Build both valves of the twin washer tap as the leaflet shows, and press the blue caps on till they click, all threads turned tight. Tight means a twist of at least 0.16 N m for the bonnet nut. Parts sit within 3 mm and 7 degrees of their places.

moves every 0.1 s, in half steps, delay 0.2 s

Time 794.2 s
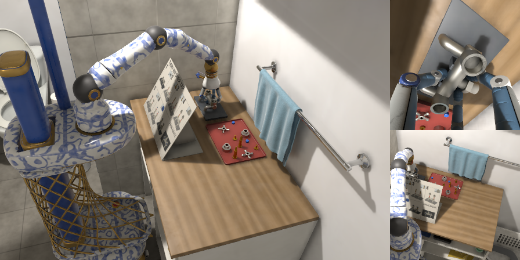C541 R531750598506600502595494530036t500477645i519520646m480519646e466650560

Rt500497500i503500500m499500500
Rt500490501i510501500m492501500
Rt500490501i511501500m490501500
R500492500t500492501i511500500m489501500
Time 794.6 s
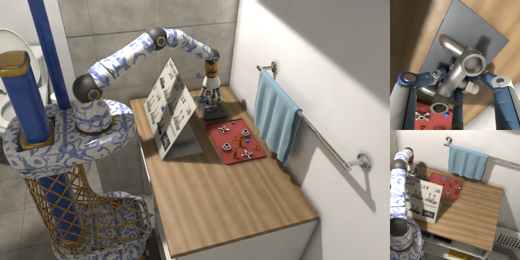C541 R531750598505600502595495530041t500474645i521522646m478521646e467651560

R500482500t500496501i506497501m494498501
R499470498t500498501i502497501m498497501
R499462498i499497500
R502456499t500499500m501499500
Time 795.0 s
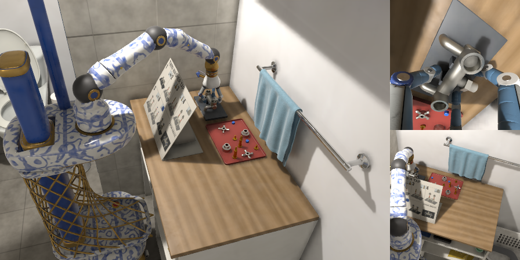C541 R531748598505600502595495530059t500465646i533521646m467521646e466650559

R502456499i499499500
R500464500
R500476500
R500486500
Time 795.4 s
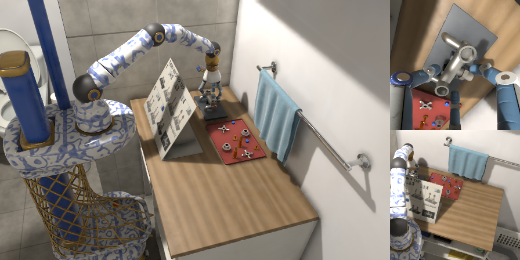C541 R531740598505600502595495530058t500463647i532519646m467519647e465646558

hold
hold
hold
R500488500t500505500i496497500m505497500
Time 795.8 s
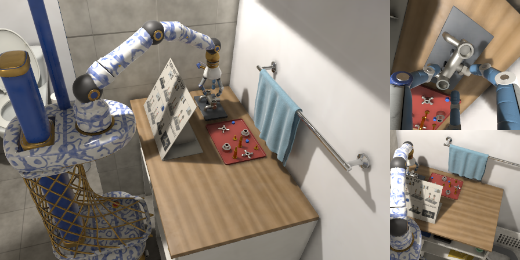C541 R531736598505600501595495530058t500463647i532519647m468519647e464644558

R501478498
R501476481501506502500t500505500i496497500
R503482462499514504500t500505500i495498500m505497500
R506492442499522504500t500505500i495498500m505497500
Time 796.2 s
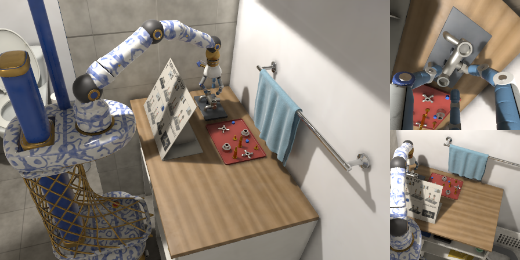C541 R531733597505600502595495530050t500467647i529516647m471517647e464643557

R505504432499528504500t500505500i495498500m505497500
R505510425498532507500t500505500i496497500m505497500
R505512425498532507500t500505500i496497500m505497500
R507516425498530507500t500505500i496497500m505497500
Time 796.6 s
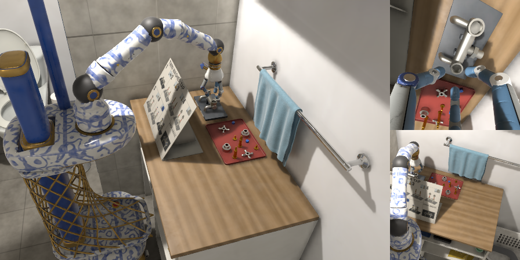C541 R532733584502600501599498513039t500473647i524514647m477514647e464638553

R507516427496530507500t500505500i495497500m505497500
R507516427496532507500t500505500i495498500m505497500
R506516427495532506500t500505500i495498500m505497500
R505514425495530506500t500505500i495497500m505497500
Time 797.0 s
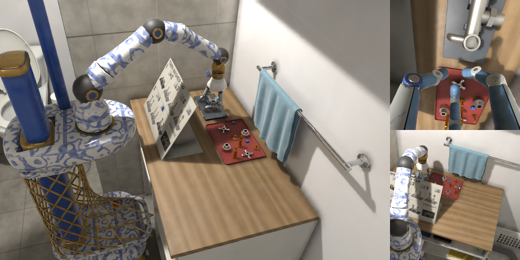C541 R534736569496600499599504489026t500479647i519511647m482510647e467637547

R505516425495530506500t500505500i495497500m505497500
R506516427495530506500t500505500i495497500m505497500e512508486
R506516427495530506500t500505500i495497500m505497500
R506518427493530506500t500505500i495497500m505497500
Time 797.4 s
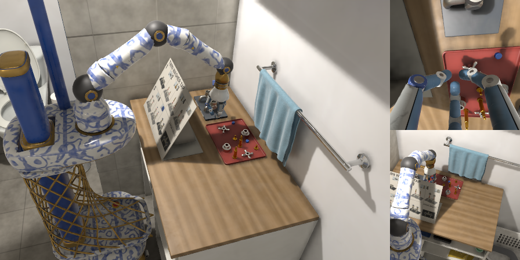C541 R535740553492600498594507466014t500485647i514508647m488507647e470638542

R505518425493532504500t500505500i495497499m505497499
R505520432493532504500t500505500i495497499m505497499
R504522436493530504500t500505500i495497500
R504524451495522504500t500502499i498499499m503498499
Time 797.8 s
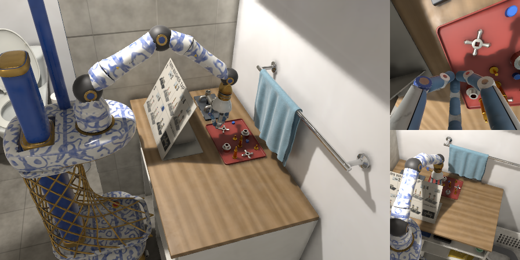C541 R535743539487599496585509448003t500491647i509505647m493504647e473641538

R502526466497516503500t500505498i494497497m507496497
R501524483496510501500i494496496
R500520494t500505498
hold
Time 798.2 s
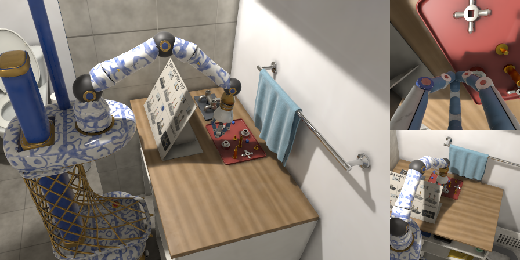C541 R536749528483598495573509432000t500493647i507504647m494504648e477645535

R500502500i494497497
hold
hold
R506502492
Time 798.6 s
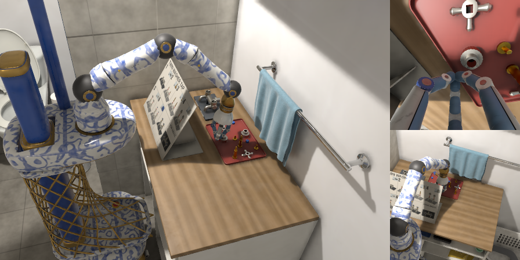C541 R536751527483598495573509432000t500493647i507504647m494504648e478647535

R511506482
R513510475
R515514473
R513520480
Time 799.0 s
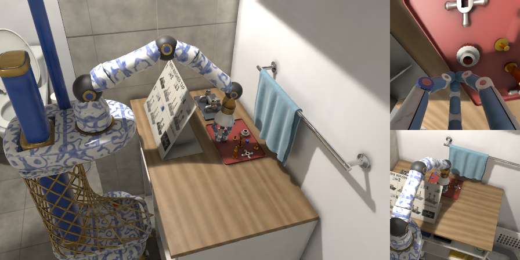C541 R538752525483598495573509432000t500493647i507504647m494504648e479648534

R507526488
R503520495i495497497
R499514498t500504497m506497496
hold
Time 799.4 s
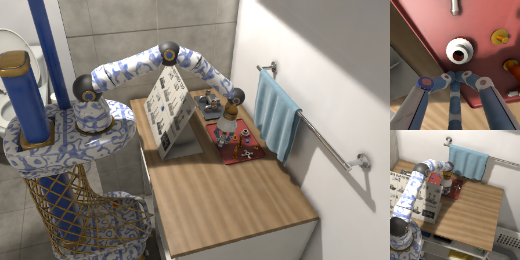C541 R540757521483598495573509432000t500493647i507504647m494504648e482653531

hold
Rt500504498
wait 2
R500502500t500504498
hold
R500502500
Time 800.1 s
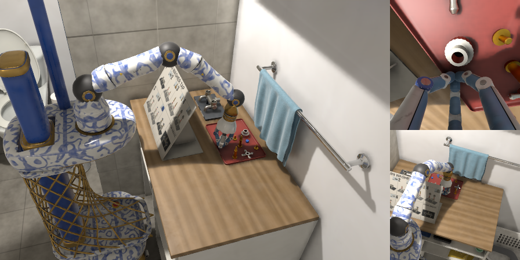C541 R540758521483598495573508432000t500492647i507504647m494504647e482654531

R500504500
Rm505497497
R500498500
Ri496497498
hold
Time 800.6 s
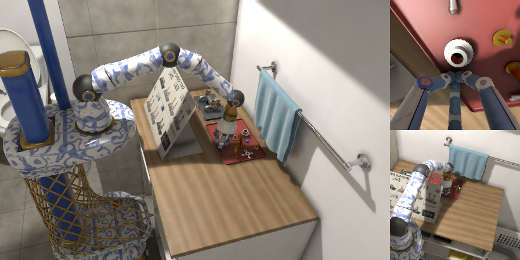C541 R540758521483598495573508432000t500492647i506503646m494503647e482654531

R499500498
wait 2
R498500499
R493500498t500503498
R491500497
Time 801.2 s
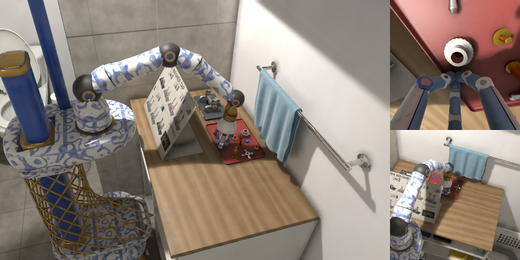C541 R540758521483598495573508432000t500492647i507503647m494504647e482654531

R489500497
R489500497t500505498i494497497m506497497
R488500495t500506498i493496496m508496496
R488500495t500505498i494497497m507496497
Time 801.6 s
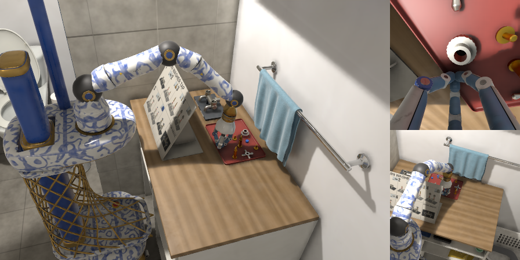C541 R539758520484599495573508432000t500492646i507503647m494503647e481652531

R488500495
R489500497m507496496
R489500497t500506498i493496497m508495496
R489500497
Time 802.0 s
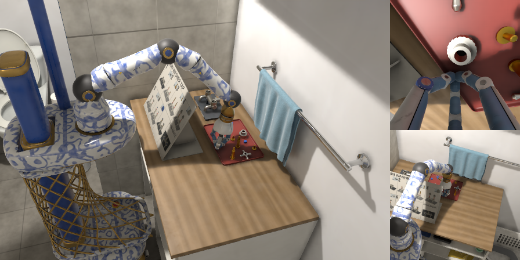C541 R536758520484599495573508432000t500493647i507504647m494504648e481650531

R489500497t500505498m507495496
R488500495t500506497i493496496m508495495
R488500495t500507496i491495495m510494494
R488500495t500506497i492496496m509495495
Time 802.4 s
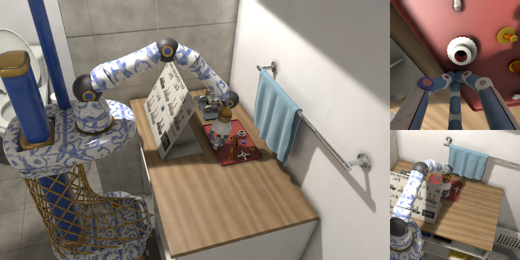C541 R534758519484598495573508432000t500493647i507504647m494504648e480648532

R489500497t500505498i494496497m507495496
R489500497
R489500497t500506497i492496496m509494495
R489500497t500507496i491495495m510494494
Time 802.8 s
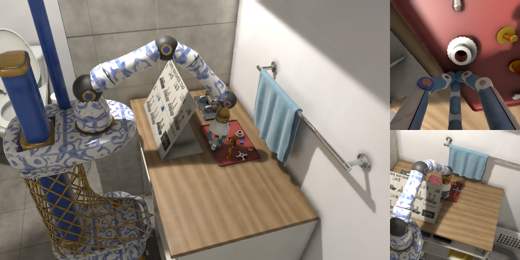C541 R532758518484598495573508432000t500493647i507504647m494504648e479647531

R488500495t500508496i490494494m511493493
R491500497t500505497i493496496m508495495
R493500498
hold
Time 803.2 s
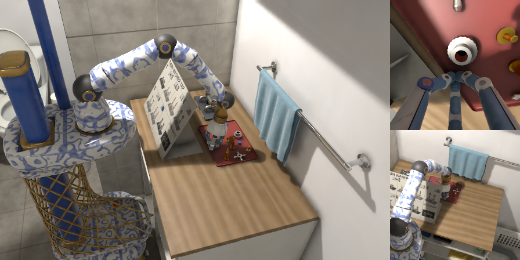C541 R529758518484598495573508432000t500493647i506504647m494504648e478645531

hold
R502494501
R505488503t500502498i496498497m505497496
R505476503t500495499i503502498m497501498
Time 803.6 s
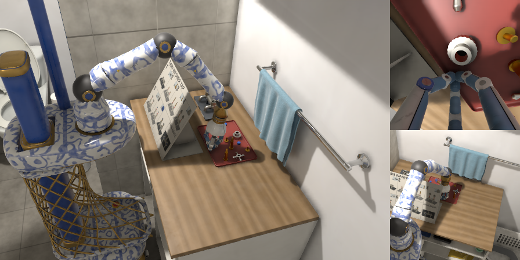C541 R529758517483598495573508432000t500493647i506504647m494504648e478644531

R507466504t500490500i509505499m491505499
R521460515503500495500t500489500i509506500m490506500
R538460528503500491500
R554464542506500484500
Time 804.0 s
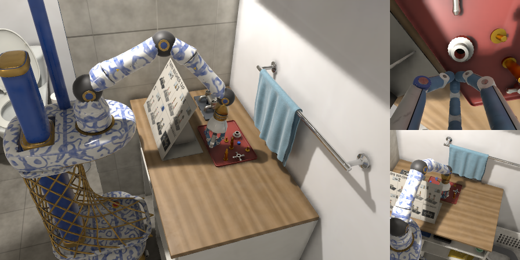C541 R530753518484598495573508432004t500489646i509505646m492505646e477642532

R563470550507500481500t500499500
R560484547506500484500i501500500
R546500536504500486500
R527514521
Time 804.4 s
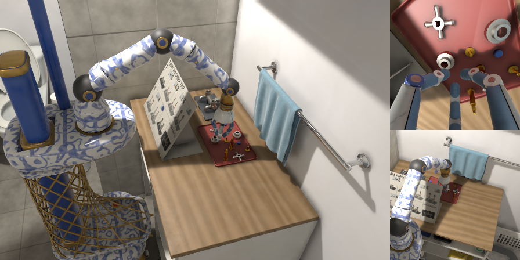C541 R541746526494600498573503432022t500481646i516510647m484509647e476641533

R509520508
R502514501
hold
hold
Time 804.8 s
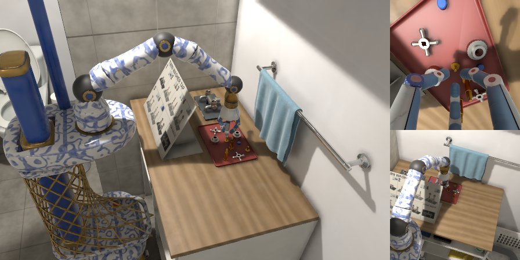C541 R547747531499600500573500432022t500481646i516509647m484510647e477645534

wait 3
R498500501
hold
R498500501
hold
hold
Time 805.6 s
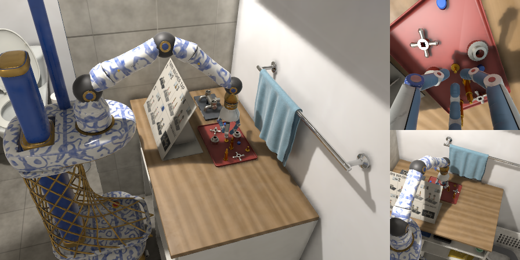C541 R547748531500600500573500432022t500481646i516509647m484510647e478645534

R500510500
R499520498
R499526498
R500524500
R500520500
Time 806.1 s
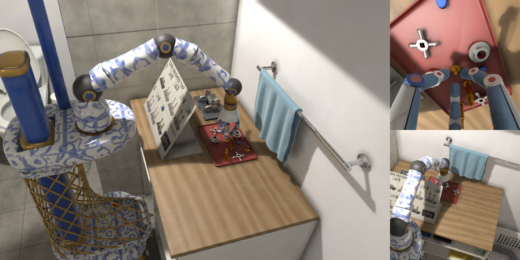C541 R547751531500600500573500432022t500481646i516509647m484510647e478646534

R499514498
R499506498
hold
hold
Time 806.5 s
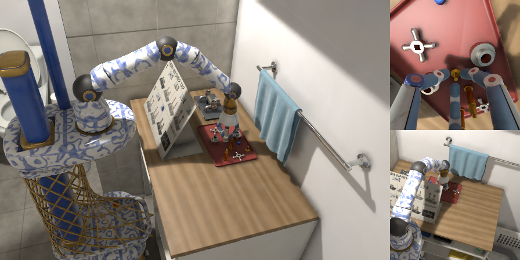C541 R547755531500600500573500432022t500481646i516509647m484510647e479649534

Rt500505500i496498500m505497500
hold
Rt500505500i496498500m505497500
Rt500505500i496497500m505497499
Rt500505500i496497500
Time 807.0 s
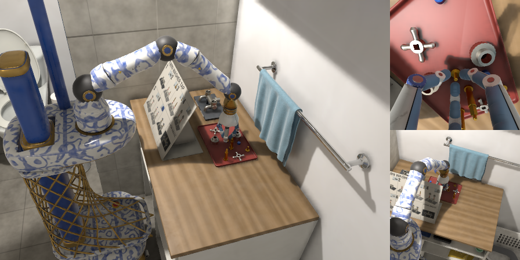C541 R547755531500600500573500432016t500484647i514508647m486508647e479649534

Rt500502499i496498498m504497498
Rt500505497i493496496m508495496
Rt500501499i498499499m501499499
Rt500504499i495497498m504498498
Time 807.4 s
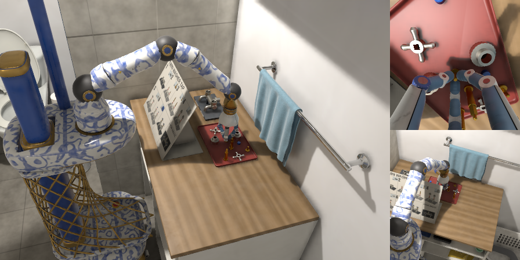C541 R547755531500600500573500432006t500489647i511506647m491505646e479649534

Rt500505498i493497497m505498497
R500494500t500505498m506497497
R500482500
R497472509
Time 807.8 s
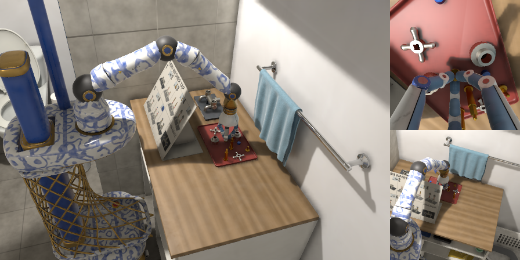C541 R547755531500600500573500432004t500490646i509505646m492504646e479649534

R493464525
R489462547
R483462570
R480466585
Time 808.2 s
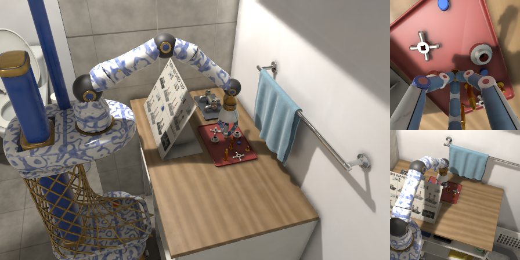C541 R547751533500600500573500432003t500491646i509505646m492504646e477645535

R475470591
R475472593
R476470595
R475472597
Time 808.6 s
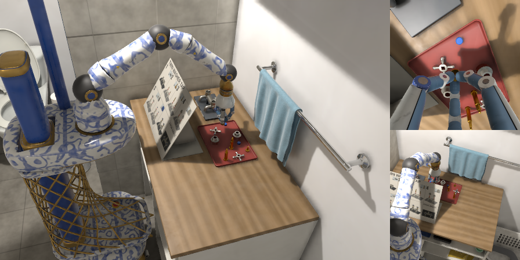C541 R542742551500600500573500432003t500491646i509505646m492504646e472641543

R474472595
R474472595
R476472595
R476472595
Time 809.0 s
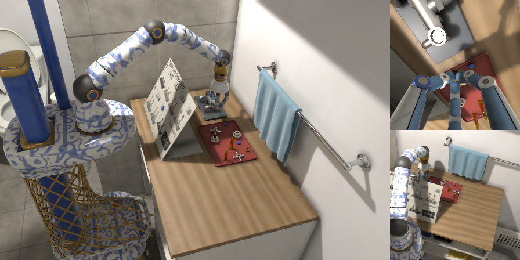C541 R537736571500600500573500432003t500491646i509505646m492504646e466640552

R474472595
R475476593
R477486590
R480502575502498499500
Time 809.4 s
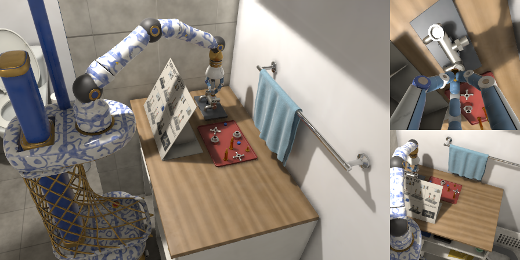C541 R531730592500600500573500432003t500491646i509505646m492504646e462643560

R486524552
R493532527
R497530509
R498520501
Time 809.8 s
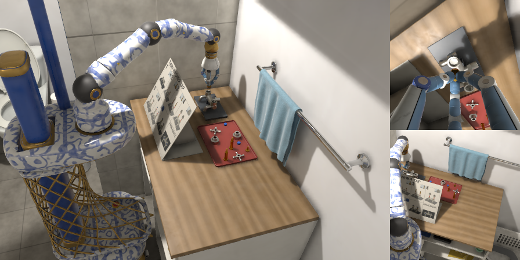C541 R527730607500600500574500432003t500491646i509505646m492504646e460650566

R500508500
hold
hold
hold
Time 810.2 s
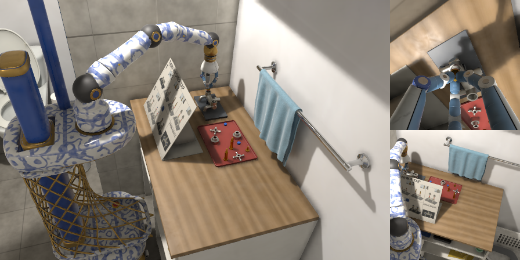C541 R527735609500600500574500433003t500491646i509505646m492504646e461652567

R499502498
R499506498
R499508498
R499510498
R500510500
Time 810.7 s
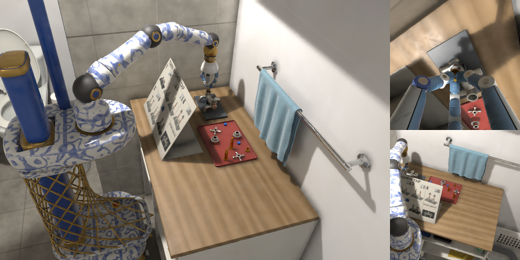C541 R527736609500600500574500433003t500491646i509505646m492504646e461652567

R500510500
R500510500
R499510498
R500510500
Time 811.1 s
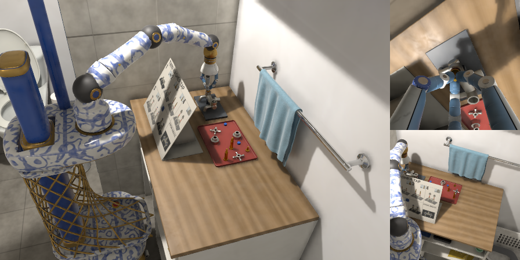C541 R527738609500600500574500433003t500491646i509505646m492504646e461653567

R500510500
R500510500
R500510500
R500500500
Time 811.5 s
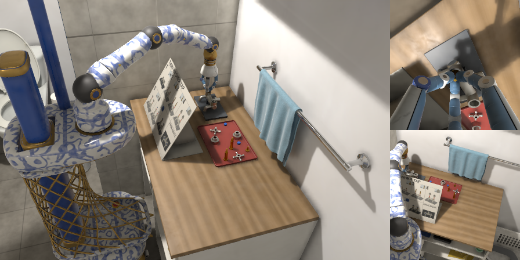C541 R527740609500600500574500433003t500491646i509505646m492504646e461654567

Rt500503499m506498498
hold
hold
R500500500
